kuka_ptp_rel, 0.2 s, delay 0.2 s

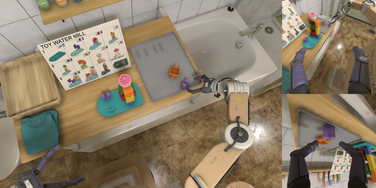R joints 95 76 -109 48 -50 42 -42, 442 -629 943, 56 31 -77, -48 88 0, 56, tips 0 -37 146, 0 36 147. L joints 98 32 -40 143 -74 5 -116, 275 14 1215, 25 -82 -52, -89 -40 21, 126, tips 0 75 146, 0 -74 147. Torso joints 506. Base. Camera 198 -225 1880, 30 -12 -95, -38 -92 0

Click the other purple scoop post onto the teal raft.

R: PTP_REL {A1 -5.52, A2 -1.59, A3 2.11, A4 -0.14, A5 5.08, A6 -0.12, A7 3.16}
R: GRIP(56.1)
L: PTP_REL {A1 -0.02, A2 -0.01, A3 -0.02, A4 -0.05, A5 0.00, A6 -0.01, A7 -0.05}
